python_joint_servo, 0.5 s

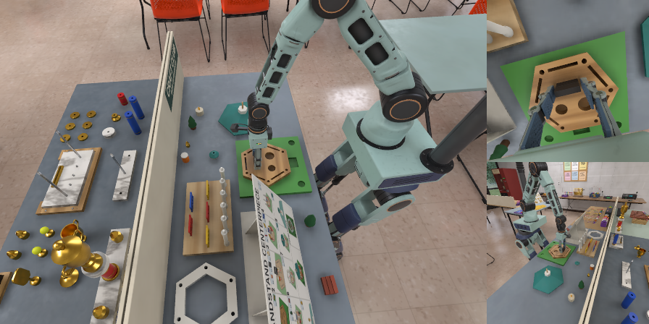R joints 19 39 5 122 -11 19 -1, 417 -97 824, 0 0 -100, -5 -100 0, 57. Torso joints 391. Base. Camera 536 498 1659, -6 -57 -82, -99 14 -2
arm.servo_j([0.328, 0.685, 0.096, 2.129, -0.192, 0.336, -0.019])
arm.gripper.move(0.057)
torso.move(0.391)
base.move(0.000, 0.000, 0.000)

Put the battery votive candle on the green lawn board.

arm.servo_j([0.380, 0.584, 0.131, 2.122, -0.168, 0.439, -0.059])
arm.gripper.move(0.054)
